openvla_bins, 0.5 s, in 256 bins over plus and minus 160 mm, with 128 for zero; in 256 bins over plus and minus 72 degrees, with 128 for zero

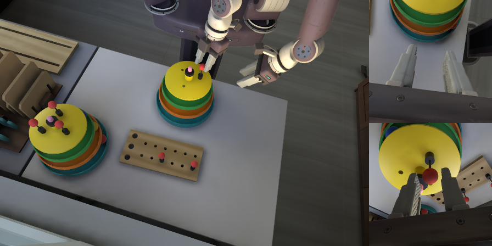R 65 -203 804, -20 52 83, 68 68 -26, 33. L 202 -155 804, -57 20 79, 30 -85 43, 40. Base. Camera 887, 8 -43 -90

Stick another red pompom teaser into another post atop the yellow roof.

127 155 100 127 122 119 103 128 128 128 128 128 128 110 128 128 128
